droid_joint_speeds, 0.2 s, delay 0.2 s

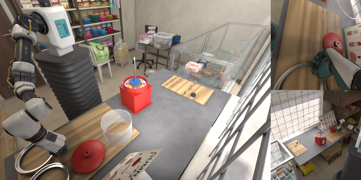R joints 28 41 62 46 -87 -52, 423 -552 28, -34 -23 -91, 76 51 -41, 15, tips 15 32 124, 24 62 125, 6 61 125, -10 40 66, -22 39 59. Torso joints 432. Base. Camera 887 -661 584, -32 73 -61, 92 38 -3

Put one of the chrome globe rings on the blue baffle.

[0.00, 0.00, 0.00, 0.00, 0.00, 0.00, 0.96, 0.000, 0.010, 0.000, 0.000, -0.017, 0.000, 0.000, -0.010, 0.000, 0.000, 0.000, 0.000, 0.000, 0.000, 0.000, 0.000, 0.000, 0.000, 0.00]
